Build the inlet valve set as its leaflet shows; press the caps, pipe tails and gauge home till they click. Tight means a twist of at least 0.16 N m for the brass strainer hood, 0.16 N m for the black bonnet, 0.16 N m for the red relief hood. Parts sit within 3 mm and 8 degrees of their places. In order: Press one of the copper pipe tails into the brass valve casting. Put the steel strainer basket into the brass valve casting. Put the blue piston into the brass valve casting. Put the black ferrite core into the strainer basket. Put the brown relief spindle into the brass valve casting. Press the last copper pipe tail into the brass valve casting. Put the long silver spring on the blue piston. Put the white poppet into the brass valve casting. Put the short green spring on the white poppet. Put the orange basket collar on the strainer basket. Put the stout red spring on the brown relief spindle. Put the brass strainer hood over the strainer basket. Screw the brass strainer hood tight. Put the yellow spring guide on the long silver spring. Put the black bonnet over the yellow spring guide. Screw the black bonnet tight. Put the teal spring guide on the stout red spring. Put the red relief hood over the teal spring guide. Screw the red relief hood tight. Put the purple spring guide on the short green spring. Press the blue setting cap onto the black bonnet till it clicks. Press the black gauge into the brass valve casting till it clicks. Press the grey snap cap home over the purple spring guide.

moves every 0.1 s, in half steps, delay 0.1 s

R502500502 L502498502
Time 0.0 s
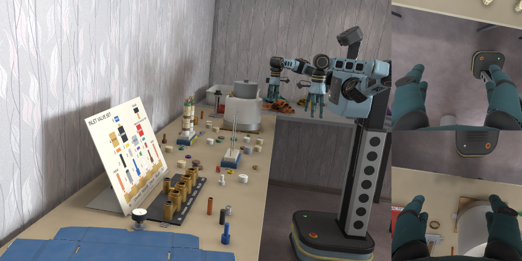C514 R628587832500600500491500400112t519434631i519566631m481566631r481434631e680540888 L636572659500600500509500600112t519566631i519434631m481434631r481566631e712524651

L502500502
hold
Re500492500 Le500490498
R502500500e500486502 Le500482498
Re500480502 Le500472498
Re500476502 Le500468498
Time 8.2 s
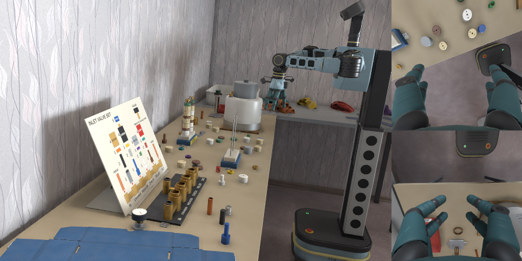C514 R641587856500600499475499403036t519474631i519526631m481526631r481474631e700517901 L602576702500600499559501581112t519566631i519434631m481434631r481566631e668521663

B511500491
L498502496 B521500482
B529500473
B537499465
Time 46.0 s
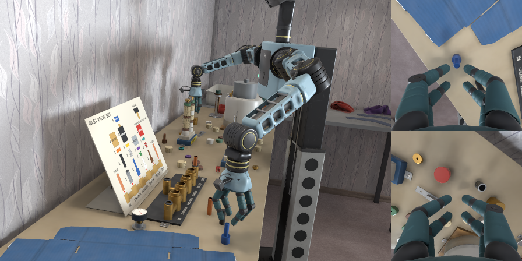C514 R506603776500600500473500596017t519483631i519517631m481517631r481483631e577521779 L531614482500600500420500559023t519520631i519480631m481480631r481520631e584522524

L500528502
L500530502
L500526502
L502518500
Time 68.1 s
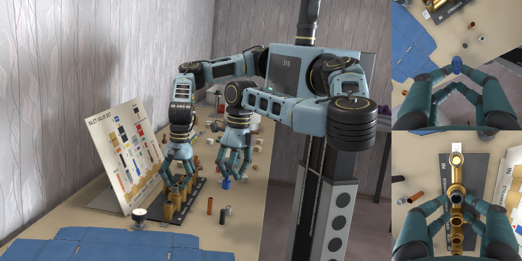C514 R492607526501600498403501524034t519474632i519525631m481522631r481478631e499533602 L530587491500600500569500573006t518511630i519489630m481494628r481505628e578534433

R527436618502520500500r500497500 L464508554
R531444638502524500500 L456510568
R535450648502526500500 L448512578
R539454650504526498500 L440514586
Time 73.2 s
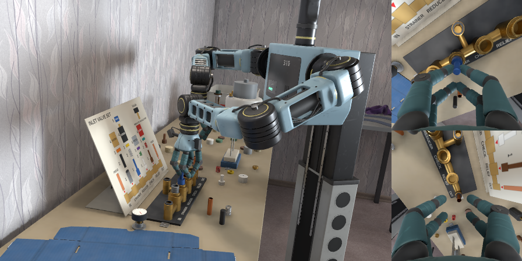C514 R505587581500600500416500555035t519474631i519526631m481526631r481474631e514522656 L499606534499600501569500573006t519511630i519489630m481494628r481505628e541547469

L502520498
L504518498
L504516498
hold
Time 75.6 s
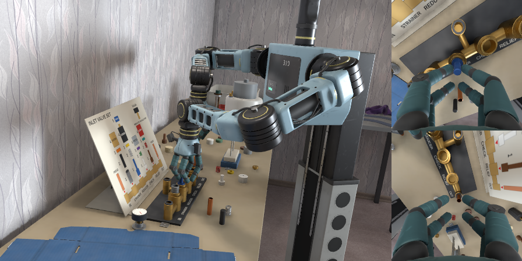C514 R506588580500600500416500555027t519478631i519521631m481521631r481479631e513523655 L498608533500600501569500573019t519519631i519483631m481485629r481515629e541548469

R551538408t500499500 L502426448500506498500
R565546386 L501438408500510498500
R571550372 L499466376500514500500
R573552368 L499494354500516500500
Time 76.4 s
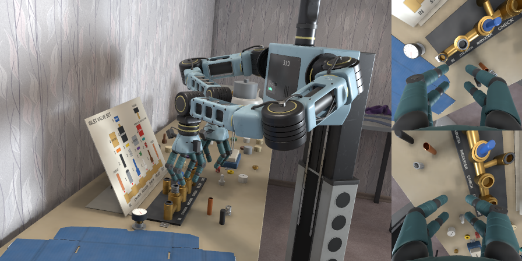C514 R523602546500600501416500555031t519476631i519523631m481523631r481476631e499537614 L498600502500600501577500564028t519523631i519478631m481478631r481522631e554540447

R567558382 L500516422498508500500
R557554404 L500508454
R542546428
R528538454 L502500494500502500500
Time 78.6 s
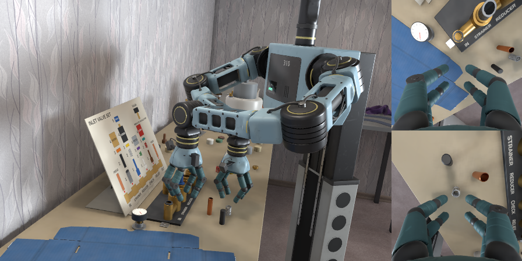C514 R536617524499600500417499555031t519476631i519523631m481523631r481476631e505546592 L498602489500600501580500560028t519523631i519478631m481478631r481522631e559539443

R504542504
R504542504
R504534504
R502526504
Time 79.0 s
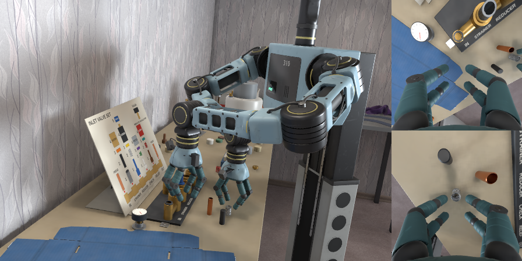C514 R536624524500600501417500555031t519476631i519523631m481523631r481476631e507549592 L497602489500600501580500560028t519523631i519478631m481478631r481522631e559539443

hold
R502508502
hold
hold
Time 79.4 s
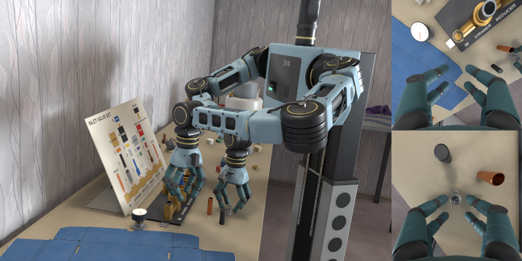C514 R536626524500600500417500555031t519476631i519523631m481523631r481476631e507550592 L498602489500600501580500560028t519523631i519478631m481478631r481522631e559539443

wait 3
Rt500505500i500495500m500495500r500505500
R502498500500498500500
Rt500505500i500495500m500495500
Rt500505500i500495500m500495500r500505500
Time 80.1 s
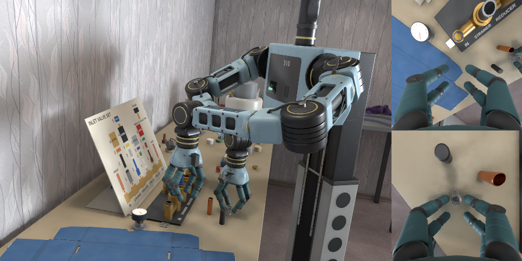C514 R536626524500600500416500555022t519481631i519519631m481519631r481481631e507550591 L498602489500600501580500560028t519523631i519478631m481478631r481522631e559539443

Rt500501500i500498500m500499500r500501500
Rt500510496i500484494m500484494r500516494
Rt500520491i500471485m500471485r500529485
R500496502t500522489i500468481m500468482r500532482
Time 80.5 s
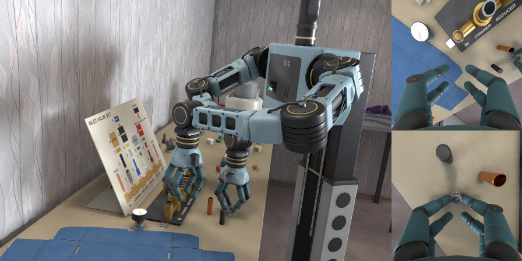C514 R536626524500600500416500555013t519485630i519514630m481506627r481493627e507550591 L498602489500600501580500560028t519523631i519478631m481478631r481522631e559539443

R500476502i500470483m500479487r500521487
R496450504500502500500t500517493i500474486m500483491r500517491
R480418512500508500500t500491505i500511505m500510505r500490505
R458396520500512500500
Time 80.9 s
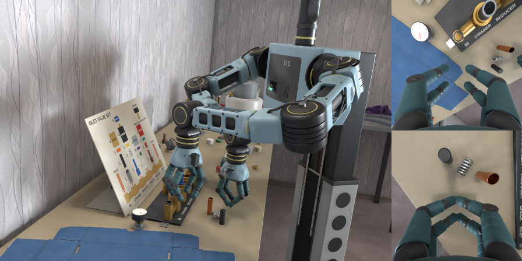C514 R535620524500600500417500556000t519493628i519505627m481506627r481494627e505547592 L498602489500600501580500560028t519523631i519478631m481478631r481522631e559539443

R446404526500516500500
R458436522
Rt500499500
R492488506m500501500
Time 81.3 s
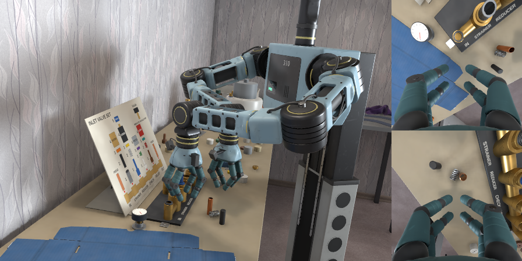C514 R528608527500600500421500561013t519485631i519514631m481514631r481485631e502541598 L497602489500600501580500560028t519523631i519478631m481478631r481522631e559539443

hold
hold
hold
hold
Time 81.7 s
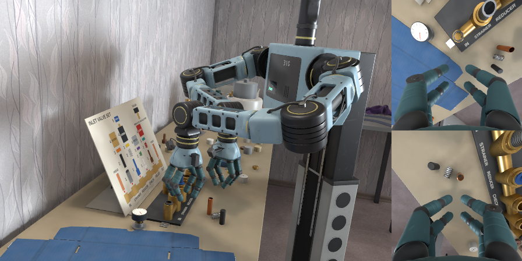C514 R528608527500600500421500561013t519485631i519515631m481515631r481485631e501541598 L498602489500600501580500560028t519523631i519478631m481478631r481522631e559539443

hold
hold
hold
hold
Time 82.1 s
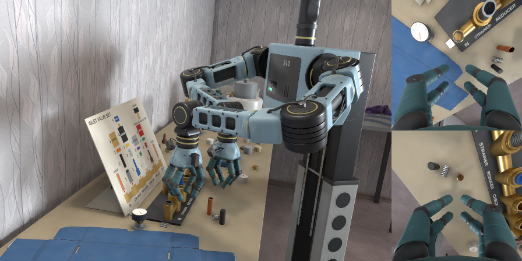C514 R528608527500600500421500561013t519485631i519515631m481515631r481485631e501541598 L497602489500600501580500560028t519523631i519478631m481478631r481522631e559539443

hold
hold
R500468506t500498500i500503500m500503500r500498500 L508500504500504500500
R496432510500502500500t500495500i500505500m500505500r500495500 L514500506500506500500
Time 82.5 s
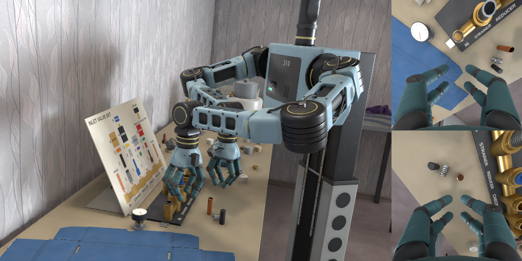C514 R528607527500600500421500561014t519485631i519515631m481515631r481485631e501541598 L498602489500600501580500559028t519523631i519478631m481478631r481522631e559539443

R484394524500508500500i500505500m500505500 L520502508500508500500
R470372542500516500500 L522502510500510500500
R450372566500524500500 L522502510500510500500
R434380590500532500500 L522502510500510500500
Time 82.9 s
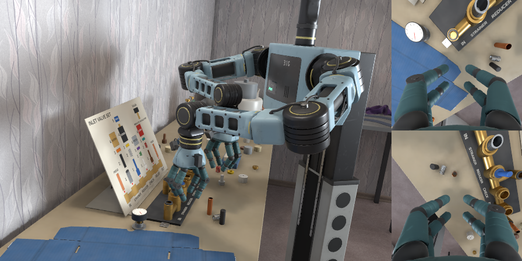C514 R524589532500600499425501566023t519480631i519520631m481520631r481480631e498533605 L501603490500600501583500555028t519523631i519478631m481478631r481522631e560540443

R419402610502538500500 L522502510500510500500
R411422624502544500500 L524502510500512500500
R407444633502548500500 L528502512498514500500
R405460641502552500500 L534504514498516500500
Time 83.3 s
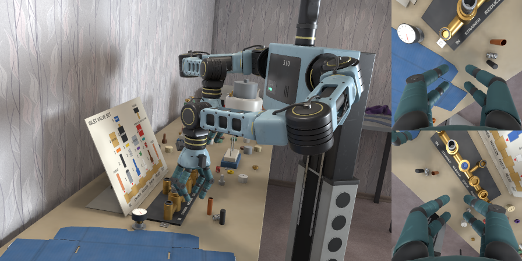C514 R511576550500600499441501581024t519480631i519520631m481520631r481480631e498526625 L504603492500600501587500550028t519523631i519478631m481478631r481522631e562540441

R407474645502554500500 L538504514500518500500
R411482650502554500500 L540504514500518500500
R415488652502556500500 L542504514500518500500
R417490656504556500500 L542506514500518500500
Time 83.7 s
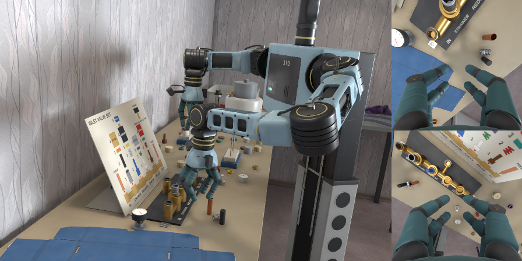C514 R496572572501600499467501594024t519480631i519520631m481520631r481480631e508524648 L510604494499600500591500542028t519523631i519478631m481478631r481522631e564540440

R421490658504558500500 L540506512500518500500
R425490660502560500500 L538506512500518498500
R431490662502560502500 L536506512500518498500
R435490664502560502500 L536506512500518498500
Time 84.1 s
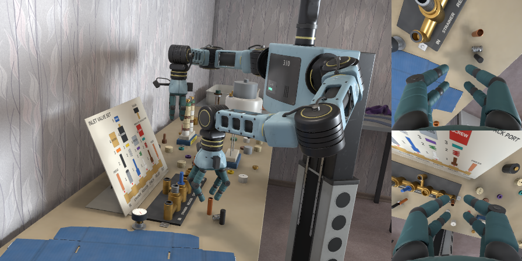C514 R484571596501600499498501600024t519480631i519520631m481520631r481480631e521522663 L515605496500600500595500532028t519523631i519478631m481478631r481522631e566540439

R441490666502562500500 L536508510500516500500
R447490668502562500500 L536508510500516500500
R453490670502564500500 L536508510500516500500
R459490672504564502500 L534508510500516500500
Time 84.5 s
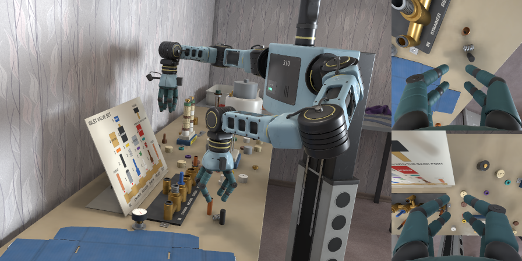C514 R475569622501600499530501595024t519480631i519520631m481520631r481480631e533519671 L521606498500600500597500524028t519523631i519478631m481478631r481522631e568540438

R467488674504564502500 L530508510500514500500
R473488674502564502500 L526508508500512500500
R481488676502566500500 L522508506
R487492676502566500500 L518508504500508500500
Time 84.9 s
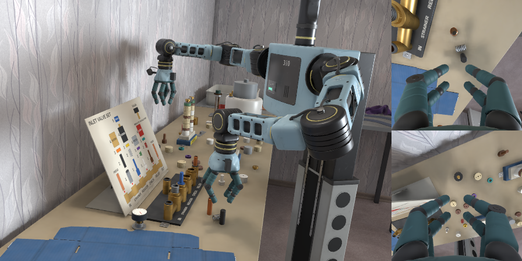C514 R470568648500600499561501580024t519480631i519520631m481520631r481480631e541518675 L525608499500600500599500517028t519523631i519478631m481478631r481522631e569541438

R495502676502566500500 L516508504
R501516672502564500500 L514508504500506500500
R507544662502562500500 L514508504500506500500
R513572650504556500500 L512508502500506500500
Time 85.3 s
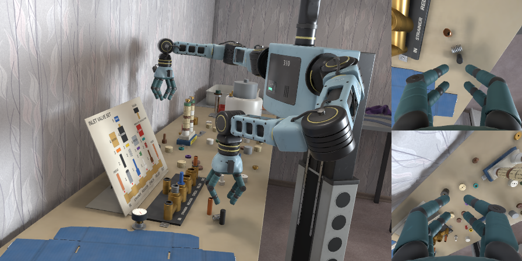C514 R469570675501600498584500554024t519480631i519520631m481520631r481480631e545517676 L527609500500600500599500514028t519523631i519478631m481478631r481522631e570541438

R515604626504548502500 L510508502
R515628604504538502500 L508508500
R514646576504528502500
R512650554504520500500 L504506498
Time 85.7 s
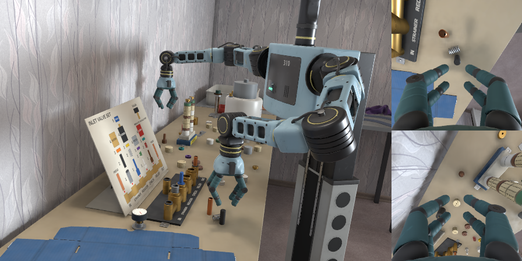C514 R470588692500600499594500534024t519480631i519520631m481520631r481480631e544518676 L528610500500600500599500512028t519523631i519478631m481478631r481522631e570542438

R510634532 L502506498
R508610518 L502506498
R506580510502504502500 L504506500
R506556504502502502500 L504506500
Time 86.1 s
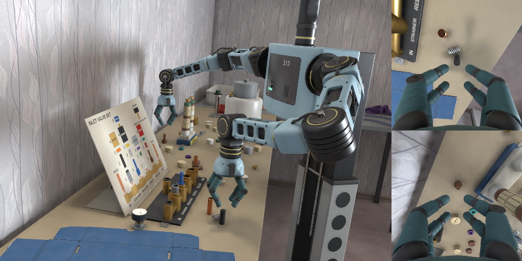C514 R471607696501600499596500529024t519480631i519520631m481520631r481480631e538523674 L528611500500600500599500512028t519523631i519478631m481478631r481522631e571542438

R506532502
R504516500
hold
hold
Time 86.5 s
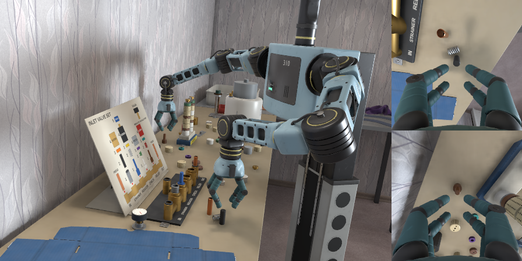C514 R471611697500600500596500529024t519480631i519520631m481520631r481480631e537524673 L528612500500600500599500512028t519523631i519478631m481478631r481522631e570542438

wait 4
L502500498
R504496496 L504500496
L504500494
hold
R502498496
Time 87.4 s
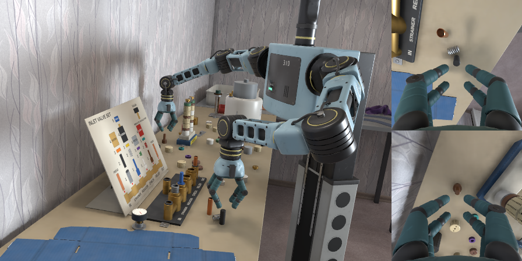C514 R471611696500600500596500529024t519480631i519520631m481520631r481480631e537524673 L528612500500600500599500512028t519523631i519478631m481478631r481522631e571542438

L502500498
hold
hold
R504514500 L502516498500502500500
R504532500 L502532498
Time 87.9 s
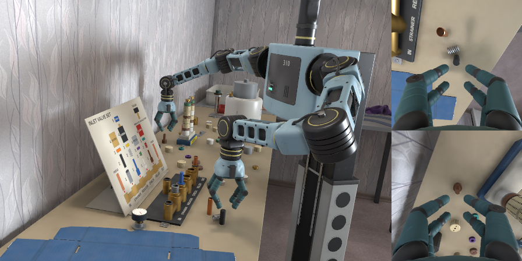C514 R471611696500600500596500529024t519480631i519520631m481520631r481480631e537524673 L528612500500600500599500512028t519523631i519478631m481478631r481522631e571542438

R504542500 L502540498
R504540500 L500538498
R504532500 L500532498
R504524500 L502524498
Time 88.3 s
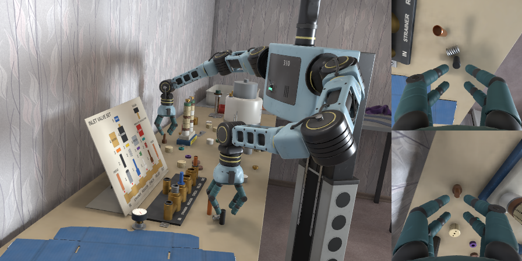C514 R471617696500600500596500529024t519480631i519520631m481520631r481480631e535527672 L528618500500600500599500511028t519523631i519478631m481478631r481522631e571545439

hold
L502508498
hold
R502500500
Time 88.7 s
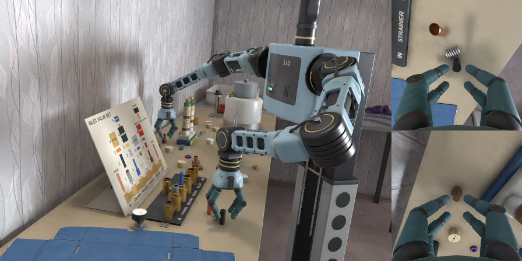C514 R472620696500600500596500529024t519480631i519520631m481520631r481480631e534528671 L528620499500600500599500511028t519523631i519478631m481478631r481522631e571545439

L502500500
hold
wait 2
Rt500505500i500495500m500495500r500506500 Lt500490500i500509500m500509500r500495500
R502496500
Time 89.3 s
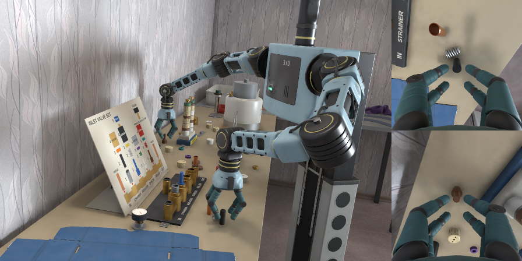C514 R472620696500600500596500529024t519480631i519520631m481520631r481480631e534528671 L528620500500600500599500511028t519522631i519478631m481478631r481522631e571545439

Rt500505500m500495500 Lt500496500i500504500m500504500
Rt500505500i500495500m500495500r500506500 L504498500t500497500i500504500m500504500r500495500
Rt500505500i500495500m500495500 Lt500501500i500499500r500495500
Rt500501500i500499500m500499500r500502500 Li500501500m500501500r500499500
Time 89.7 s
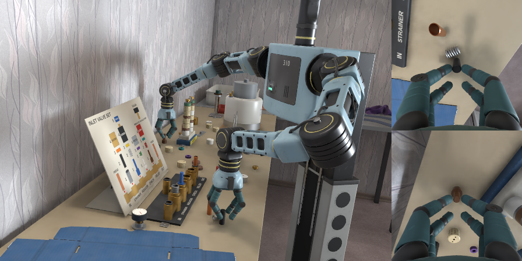C514 R472620697500600500596500529011t519487631i519514631m481514631r481487631e534528671 L528620500500600500599500511015t519515631i519484631m481485631r481516631e571545439

Rt500508497i500488495m500488495r500512495 Lt500486494i500521490m500520491r500480491
R502494498t500515492i500477488m500477488r500523487 L502498500t500473485i500539475m500537475r500464476
R502472494t500518491i500474485m500474485r500525485 L500486500t500469481i500543467m500540468r500460469
R502442486500496500500t500515492i500477487m500482489r500518489 L500474500t500473485i500539472m500529478r500471478
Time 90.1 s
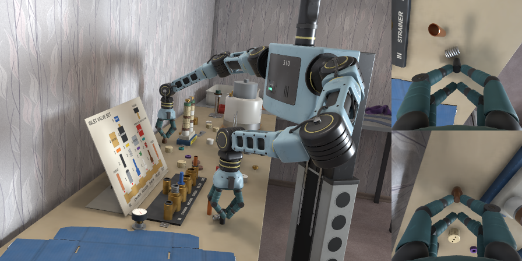C514 R472620696500600500596500529006t519489630i519512630m481506629r481495628e535528671 L528620500500600500599500511010t519513630i519487630m481496627r481506627e571545439

R504416454500484500500t500515493i500476487m500481489r500518489 L498464500t500476487i500537475m500527481r500473481
R506400418500472500500t500516493i500475487r500519489 L498458500t500477488i500536477m500525483r500475483
R511406382500460500500t500516492i500474486m500480488r500520488 L490452504t500478489i500535478m500524484r500476484
R513420356500452500500 L478446508t500479489i500534479m500523484
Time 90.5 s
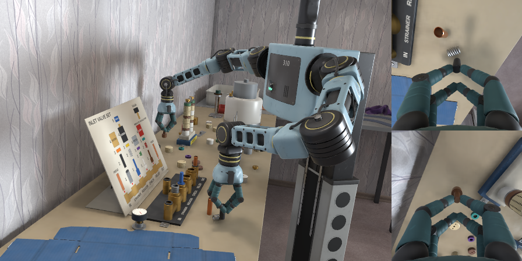C514 R472608689500600500593500537006t519490630i519512630m481506628r481495628e542521675 L528615500500600500599500511009t519512629i519487630m481496627r481506627e570543438

R519440342500446500500 L468440512t500479490i500533480m500523485r500477485
R523454334498444500500 L460440516m500522486r500478486
R531464330498444498500 L454442520t500480490i500532481
R537468328498444498500 L450450522m500521486
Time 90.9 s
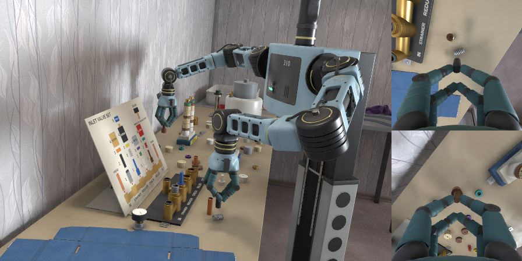C514 R474598665499600501579500561006t519490630i519512630m481506628r481495628e546517677 L522606502500600500599500511010t519513630i519487630m481496627r481506627e565541440

R543472328498444498500 L444456524i500531482m500521487r500479487
R547474328498444498500 L440462526
R551474330498444500500 L436466528t500481491m500520487r500480488
R555476332498446500500 L436468528
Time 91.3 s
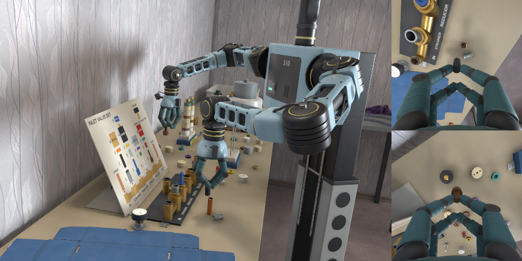C514 R480594639500600501558499582006t519490630i519512630m481506628r481495628e543519676 L513599506500600500599500511010t519513630i519487630m481496627r481506627e557540445

R559476332498448500500 L436472530i500530482
R563476334498448498500 L436476528m500520488
R567478334498450498500e418538456 L440480528
R571482336500450498500e408542443 L444486524
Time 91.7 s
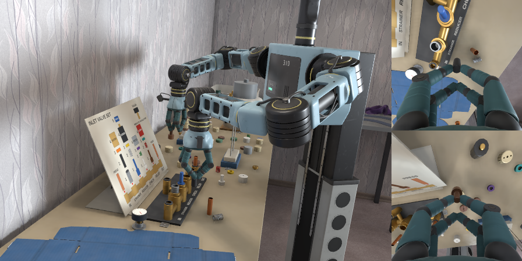C514 R488590613499600501533500595006t519490630i519512630m481506628r481495628e534524671 L503595511501600500599499511010t519513630i519487630m481496627r481506627e549539451

R573490338500450500500e400542427 L454490520
R575498340500452500500 L462494516
R575516348498454500500 L470498512
R571534362498460498500 L476500510
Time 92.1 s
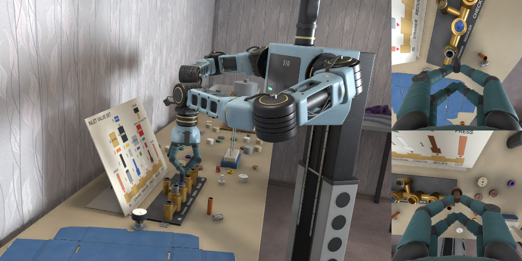C514 R499589588499600501507499600006t519490630i519512630m481506628r481495628e518531659 L495594514501600500599499511010t519513630i519487630m481496627r481506627e545538456

R559548396498468498500 L484504508t500482491i500529483m500519488r500481488
R540556432 L492508504
R524550464498488500500 L496508502
R512538484 L500508502
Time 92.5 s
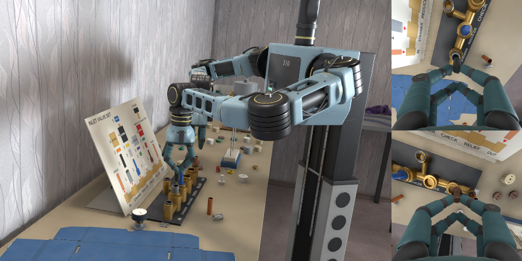C514 R507596572500600501491499600006t519490630i519512630m481506628r481495628e511538648 L492595515500600500599500511010t519513630i519487630m481496627r481506627e543538458

R506524494 Li500530483m500520488r500480488
L502504502
L502502500
hold
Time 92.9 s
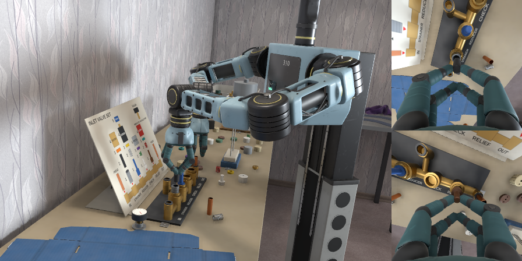C514 R508600571500600500489500599006t519490630i519512630m481506628r481495628e511540647 L492596515500600500599500511010t519513630i519487630m481496627r481506627e543539459

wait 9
R502500500
hold
hold
L502502500
L502506500502500502500
L502510500
